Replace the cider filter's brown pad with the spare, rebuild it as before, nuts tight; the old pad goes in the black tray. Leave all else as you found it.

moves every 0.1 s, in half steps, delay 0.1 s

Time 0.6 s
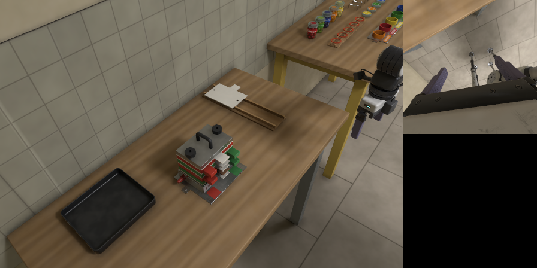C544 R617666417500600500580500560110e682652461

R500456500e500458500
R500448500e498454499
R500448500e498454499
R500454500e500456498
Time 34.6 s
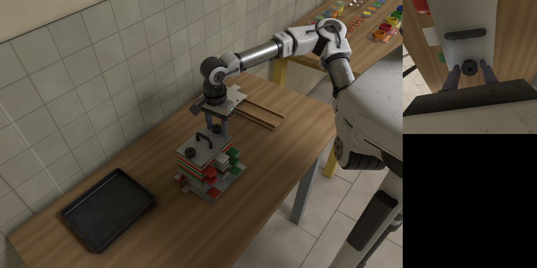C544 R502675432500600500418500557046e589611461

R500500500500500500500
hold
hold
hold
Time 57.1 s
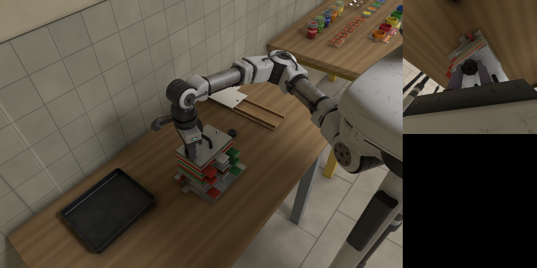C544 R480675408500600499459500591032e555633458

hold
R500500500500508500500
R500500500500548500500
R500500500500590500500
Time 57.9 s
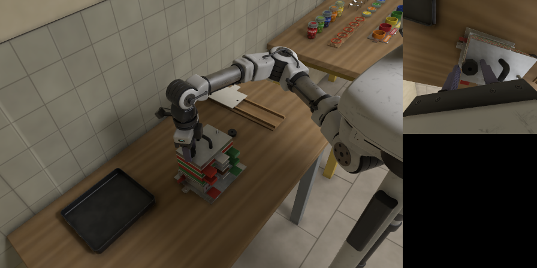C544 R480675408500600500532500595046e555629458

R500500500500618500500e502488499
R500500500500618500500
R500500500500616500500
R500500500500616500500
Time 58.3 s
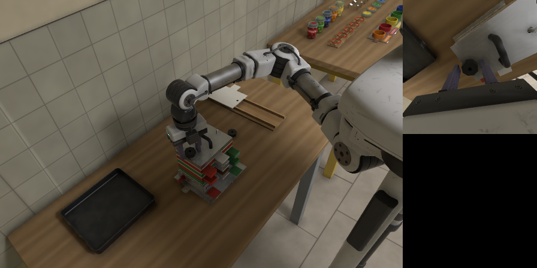C544 R480675408500600500592500539046e556626457

R500500500500616500500
R500500500500618500500
R500500500500618500500
R500500500500618500500
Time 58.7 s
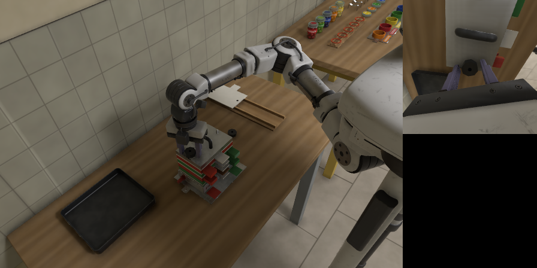C544 R480675408500600500590500457046e557621457

R500500500500616500500
R500500500500616500500
R500498500500618500500
R500500500500618500500e503478493
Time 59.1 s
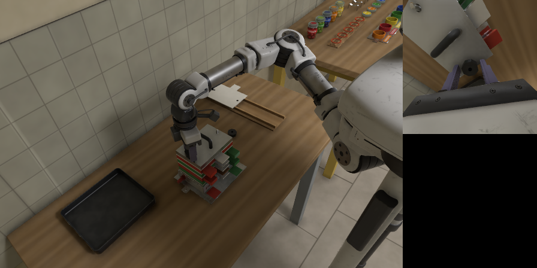C544 R480675408500600500528500404046e558614455

R500500500502616499500e500500500
R500500500500616500500
R500500500500618500500e498504501
R500500500500618500500e498504501
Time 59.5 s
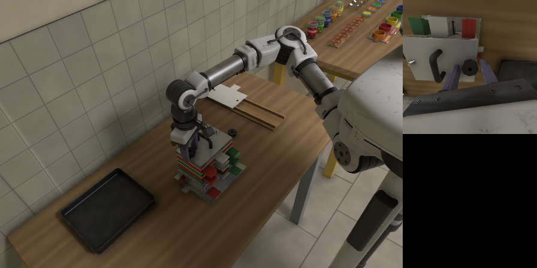C544 R480675408500600500456500410046e558612455

R500500500500616500500
R500500500500616500500e500502500
R500500500502618499500e498504501
R500502500499610498500
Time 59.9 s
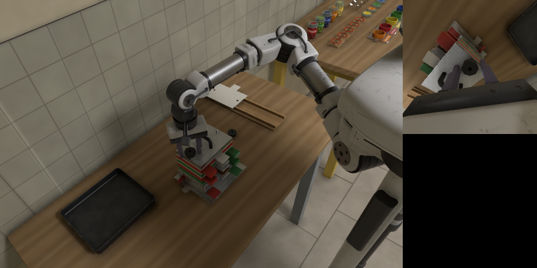C544 R480675408500600500401500484046e559611455

R500500500500570500500
R500498500500528500500
R500500500
hold
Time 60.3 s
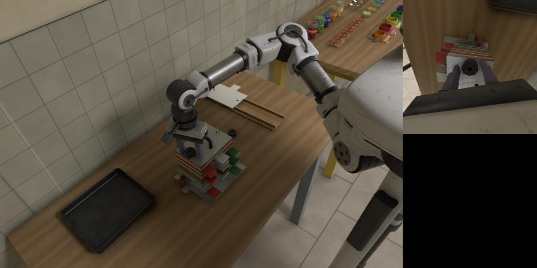C544 R480675408500600500407500536046e559610454

R500500500500498500476
hold
hold
hold
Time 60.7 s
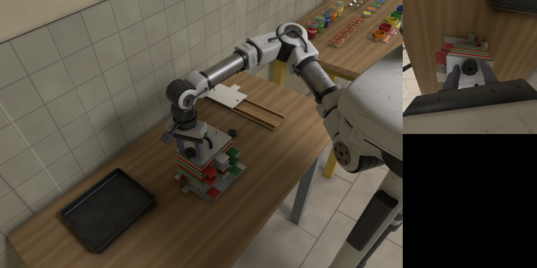C544 R480675408500600500407500536046e559610454

hold
hold
R500500500500492500500
R500500500500454500500
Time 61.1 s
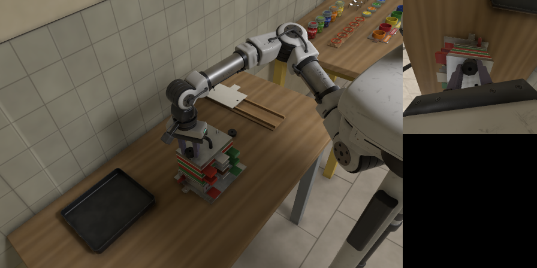C544 R480675408500600500407500536032e559610454

R500500500500412500500
R500500500500388500500
R500500500500384500500
R500500500500382500500e494538509
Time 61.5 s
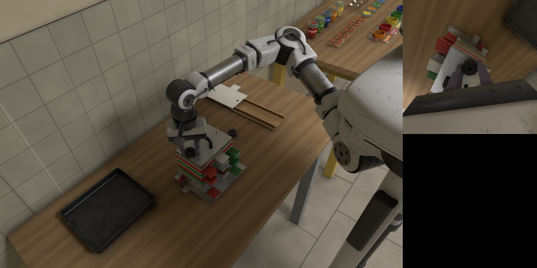C544 R480675408500600500401500484032e558614455

R500500500500382500500
R500502500498382501500
R500502500498384501500
R500502500498384501500
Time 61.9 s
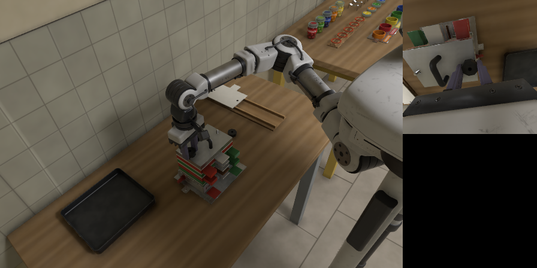C544 R480675408500600500447500415032e557620457

R500502500498382501500
R500502500497382499500
R500502500497384499500
R500502500497384499500
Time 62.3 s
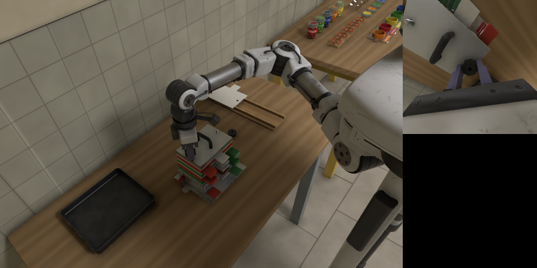C544 R480675408500600500528500404032e556625457

R501502502499382498500e498528504
R501502502499382498500
R501502502499384498500
R500502500499384498500e500496500
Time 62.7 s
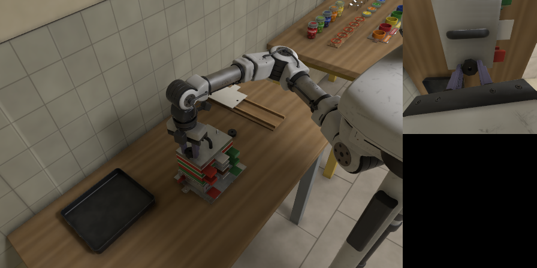C544 R480675408500600500585501448032e555630458

R501502502499382498500e502486499
R501502502499382498500
R501502502499384498500
R501502502499384498500
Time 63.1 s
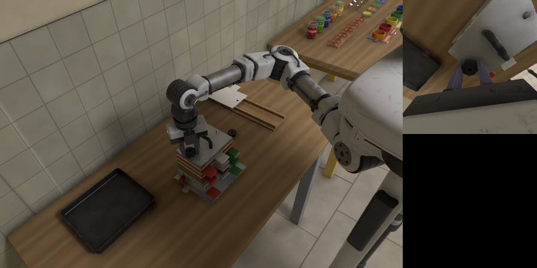C544 R480675408499600500592501539032e555629458

R500502500499382498500e499492498
R500502500499382498500e502486499
R500502500499384498500
R500502500500384500500
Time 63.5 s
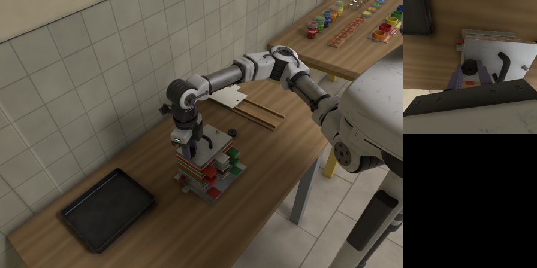C544 R480675408499600500532500595032e556629458

R500502500500390500500
R500502500500428500500
hold
hold
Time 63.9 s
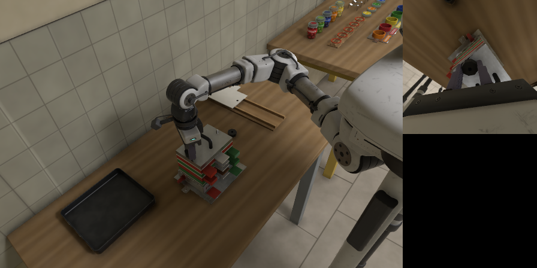C544 R480675408500600500465500594032e555632458

hold
R500502500500500500514
hold
hold
R500502500
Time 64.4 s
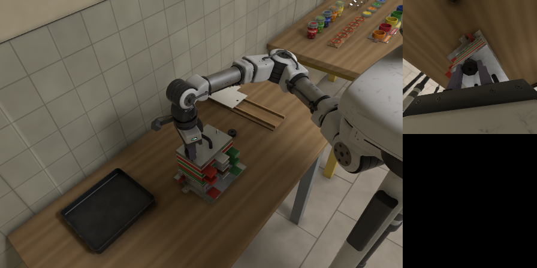C544 R480675408500600500460500592032e555632458

hold
hold
R500500500502526499500
R500500500502570499500
R500500500500604500500
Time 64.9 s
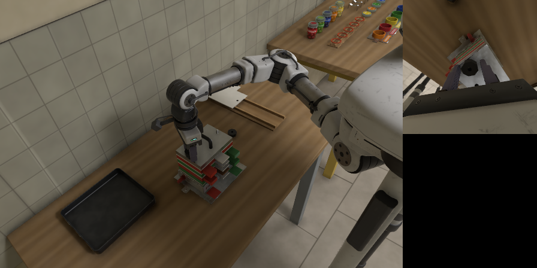C544 R480675408500600500466500594046e555632458

R500500500500616500500
R500500500500618500500
R500500500500616500500
R500500500500616500500
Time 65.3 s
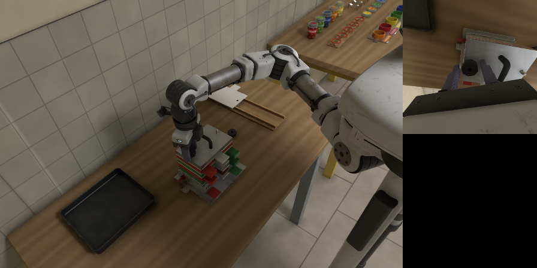C544 R480675408500600500543500590046e556628458

R500500500500618500500
R500500500500618500500
R500498500500616500500
R500500500500616500500
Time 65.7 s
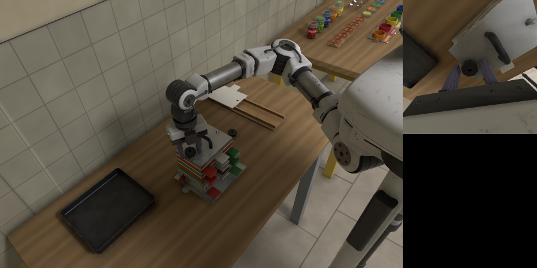C544 R480675408500600500596500528046e557623457

R500500500500618500500
R500500500500618500500
R500500500500618500500
R500500500500616500500
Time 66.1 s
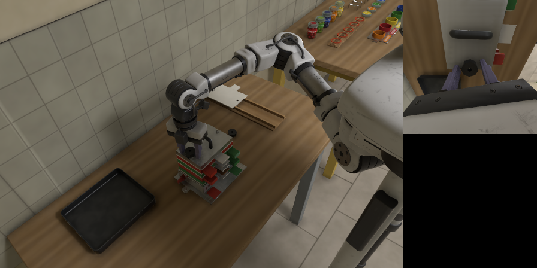C544 R480675408500600500585500447046e558617456

R500500500500616500500
R500500500502616499500e503478493
R500500500502618499500e498504501
R500500500500618500500
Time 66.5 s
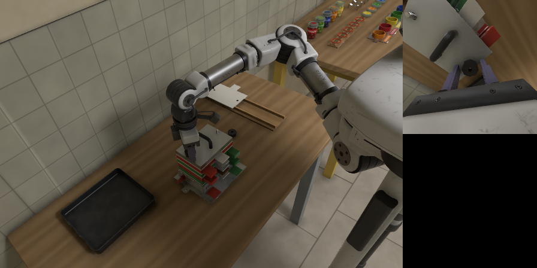C544 R480675408500600500516500401046e558611454

R500500500500618500500e501504502
R500498500500616500500e498504501
R500500500500616500500
R500500500502618499500e498504501
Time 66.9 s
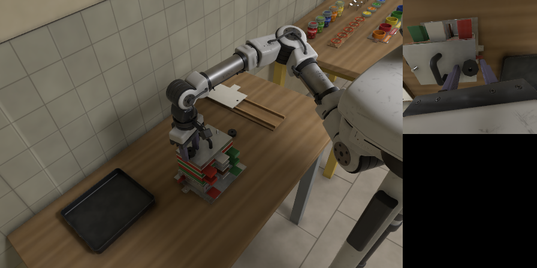C544 R480675408500600500437500422046e558612455

R500500500502618499500
R498500501500616500500e498506501
R500500500500616500500e498506501
R500500500500592500500
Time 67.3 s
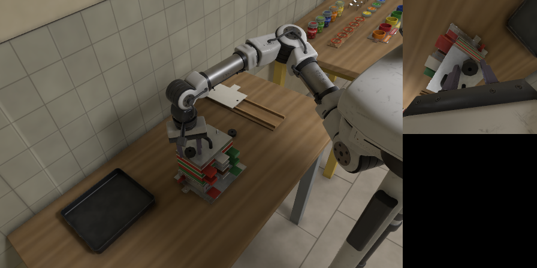C544 R480675408500600500400500496046e558611455

R500500500500548500500
hold
hold
hold
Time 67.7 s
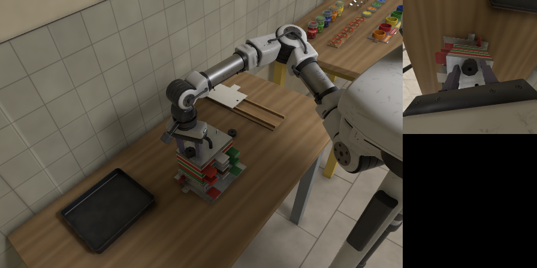C544 R480675408500600500407500537046e558611455

R500500500500500500476
hold
hold
hold
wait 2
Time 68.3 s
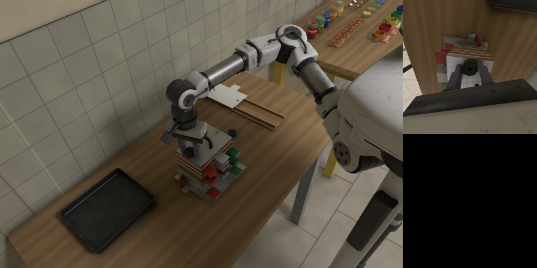C544 R480675408500600500407500537035e558611454

R500500500500474500500
R500500500500430500500
R500500500500396500500e494534509
R500500500500384500500
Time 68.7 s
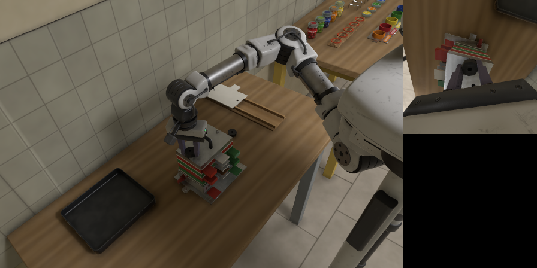C544 R480675408500600500403500525032e558613455

R500500500500382500500
R500500500500382500500
R502500499500382500500
R502500499500384500500
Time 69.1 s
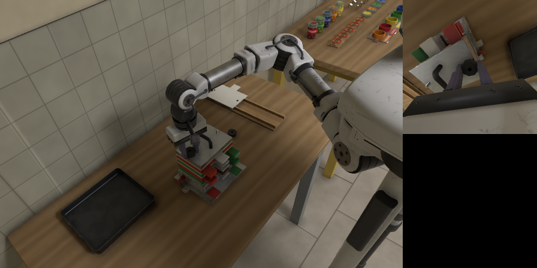C544 R480675408500600500423500437032e557619456

R502500499500384500500
R502502499498382501500e496532505
R502502499498382501500
R503502501500382500500
